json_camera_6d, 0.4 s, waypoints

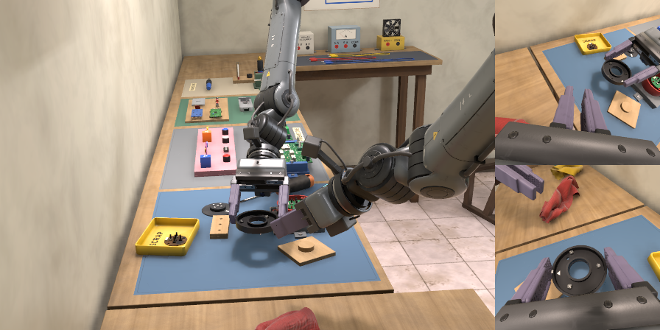R 18 94 1133, -10 76 -64, -99 -1 14, 81. L 59 95 961, -64 40 65, 59 -29 76, 16. Base. Camera 544, -4 -94 -33
{"right": {"position": [0.018, 0.094, 1.133], "rotation": [-0.100, -0.648, -0.755, -0.990, -0.012, 0.141], "gripper": 0.081}, "left": {"position": [0.059, 0.095, 0.961], "rotation": [-0.491, -0.870, 0.048, 0.588, -0.290, 0.755], "gripper": 0.016}, "base": [0.000, 0.000, 0.000]}

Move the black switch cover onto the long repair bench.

{"right": {"position": [-0.006, 0.119, 1.110], "rotation": [-0.063, -0.650, -0.758, -0.997, 0.014, 0.070], "gripper": 0.073}, "left": {"position": [0.059, 0.095, 0.961], "rotation": [-0.491, -0.870, 0.047, 0.588, -0.291, 0.755], "gripper": 0.016}, "base": [0.000, 0.000, 0.000]}
